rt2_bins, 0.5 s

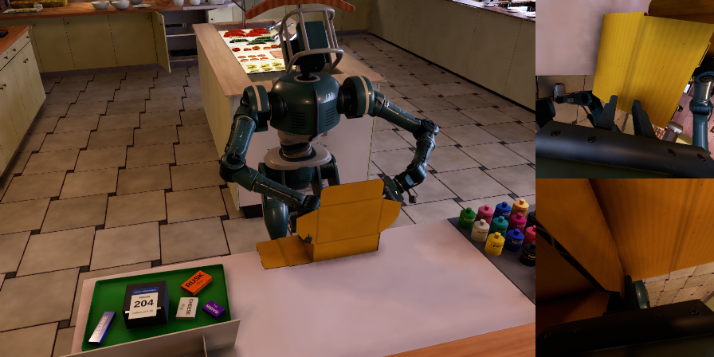R 392 -126 785, -45 1 -89, -2 -100 1, 2. L 390 140 863, 2 -83 -55, 2 -55 83, 27. Base. Camera 1646 -544 1790, -84 20 -50, 24 97 -2

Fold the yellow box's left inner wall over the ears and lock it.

0 128 128 128 128 128 128 254 129 114 122 165 130 124 154 128 128 128
